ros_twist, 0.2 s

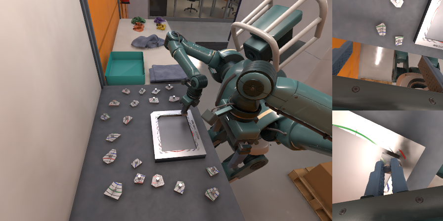R 275 -99 87, 15 -18 -97, -79 -61 -1, 13. L 285 304 324, 0 0 -100, 0 -100 0, 110. Base. Camera 502 551 693, -14 -72 -68, -99 13 6

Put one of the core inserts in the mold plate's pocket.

right_twist: {linear: {x: 0.000, y: 0.000, z: -0.032}, angular: {x: 0.00, y: 0.00, z: 0.00}}
right_gripper: {position: 0.000}
left_twist: {linear: {x: 0.000, y: 0.000, z: 0.000}, angular: {x: 0.00, y: 0.00, z: 0.00}}
left_gripper: {position: 0.110}
cmd_vel: {linear: {x: 0.000, y: 0.000}, angular: {z: 0.00}}
